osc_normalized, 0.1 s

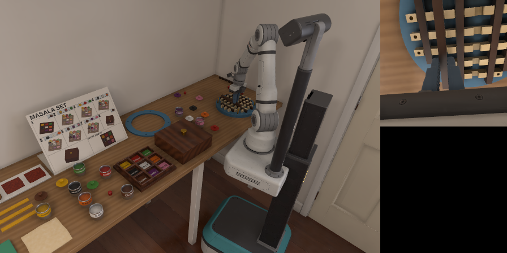R 342 -300 946, 1 0 -100, -26 -96 0, 11. Base. Camera -234 1211 1859, 42 -70 -58, -84 -54 5

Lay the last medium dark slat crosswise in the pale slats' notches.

[0.002, 0.002, -0.036, 0.000, 0.000, 0.000, 1.00, 0.000, 0.000, 0.000]
